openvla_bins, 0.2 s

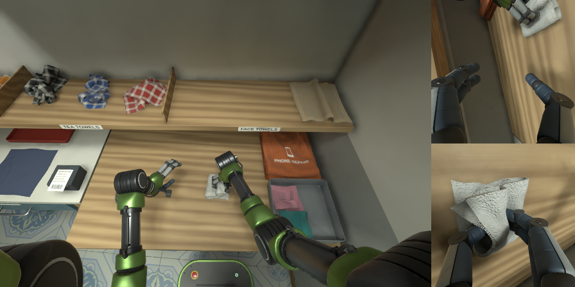R 9 210 997, -44 52 74, -90 -26 -35, 8, tips 0 -17 143, 12 7 146, -12 8 146. L -174 123 826, 48 -25 84, -31 85 43, 78, tips 0 48 146, 12 -47 147, -12 -47 147. Base. Head 0 54. Camera 968, 0 -58 -81

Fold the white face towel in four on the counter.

130 129 128 128 129 127 142 128 97 132 128 165 130 128 162 130 128 128 128 128 128 128 159 128 128 128 128 128 128 128 128 128 128 128 128 128 128
